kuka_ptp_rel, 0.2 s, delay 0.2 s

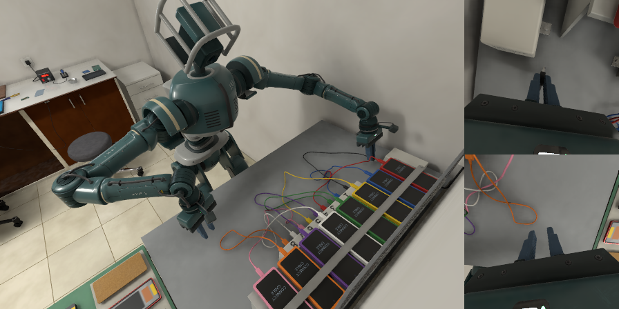R joints 62 86 -62 131 83 -83 36, 351 -336 120, 16 3 -99, 15 -99 -1, 23. L joints 62 52 -62 74 69 -70 9, 597 375 40, 34 -5 -94, -16 -99 -1, 9. Torso joints 377. Base. Camera 714 -515 766, -56 50 -66, 73 68 -10

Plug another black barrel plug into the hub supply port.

R: PTP_REL {A1 0.13, A2 -0.02, A3 0.11, A4 0.01, A5 0.15, A6 -0.19, A7 0.01}
L: PTP_REL {A1 1.59, A2 0.29, A3 -1.24, A4 -5.54, A5 2.88, A6 1.50, A7 -5.49}
L: GRIP(0.0)
SET_torso({t1 -1.1})
